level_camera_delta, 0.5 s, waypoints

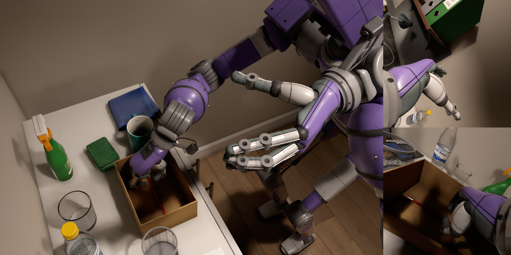R -117 865 496, 3 100 -6, -88 0 -47, 10, tips 18 29 107, 18 65 108, 6 43 74, -10 40 66. L 58 350 303, -99 -1 11, 11 -13 99, 96, tips 15 12 123, 21 -106 124, 4 -106 125, -13 -107 122. Camera 1690, 0 78 62, 100 0 0

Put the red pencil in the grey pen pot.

R497527500500500500492t500505500i500493500m500500499r500500500
